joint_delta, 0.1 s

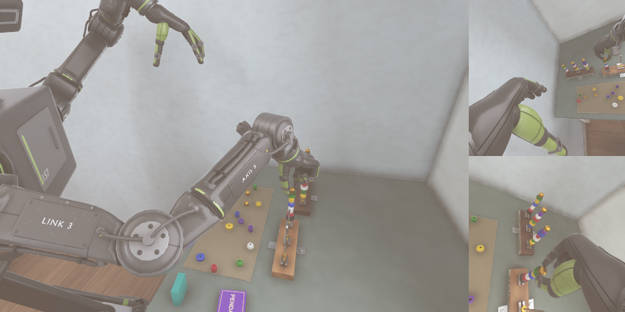R joints 71 19 -48 66 54 -74 3, 660 -110 146, 1 0 -100, 87 50 1, 10, tips 17 29 124, 15 63 126, 7 44 77, -10 40 69, -21 39 62. L joints 137 39 -89 101 -81 96 -117, 425 142 438, 0 0 -100, -100 0 0, 96, tips 15 12 123, 21 -106 124, 4 -106 125, -13 -107 122, -28 -104 102. Torso joints 372. Base. Camera 393 -632 544, 19 86 -47, 97 -24 -4

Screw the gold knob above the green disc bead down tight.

R500500500500500500500499t489502500i510499500m500500499r500500500l500500500
